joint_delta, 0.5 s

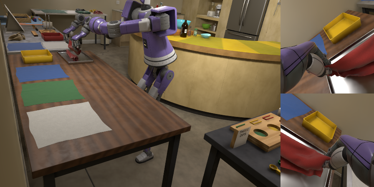R joints 40 50 7 95 50 -80 -2, 511 -443 980, 0 0 -100, 100 1 0, 0, tips 15 37 126, 24 48 125, 7 49 126, -10 43 56. L joints 98 -16 -87 67 39 -87 85, 505 -216 979, 0 1 -100, -100 -2 0, 0, tips 14 -37 125, 24 -49 125, 6 -51 126, -11 -43 55. Torso joints 472. Base. Camera 953 1445 1409, -48 -77 -41, -86 50 8

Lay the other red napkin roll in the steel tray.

R504503502474505513479501t502520493i497492497m499490495r500499501 L499476496461499517494500t502483494i497509497m499507496r500500500 B500500500
